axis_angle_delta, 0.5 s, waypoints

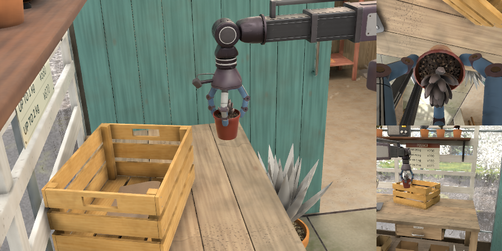R 344 577 318, 0 0 -100, 72 -69 0, 72, tips 0 -45 146, 39 22 147, -37 20 147. Camera -646 1299 844, 78 -46 -41, -53 -84 -6

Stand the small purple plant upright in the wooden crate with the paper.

position: 9.1 17.2 0.0; rotation: -0.53 0.85 -0.02 0.6; gripper: 5.6; thumb: 0.0 0.4 -0.1; index: -0.8 -0.3 -0.1; middle: 0.8 -0.3 -0.1
